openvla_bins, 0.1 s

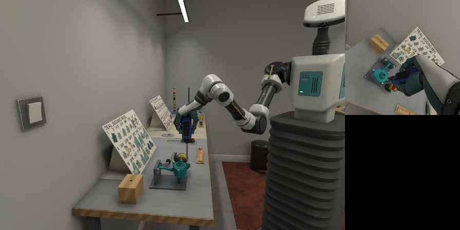R 62 66 865, 2 94 33, -99 -2 13, 35, tips 14 23 124, 22 72 125, 4 74 126, -13 74 121, -28 68 109. Base. Camera 1300, -2 -98 -21

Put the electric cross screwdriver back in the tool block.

128 128 128 128 128 128 54 128 128 128 128 128 128 128 128 128 128 128 128 128 128 128 128 128 128
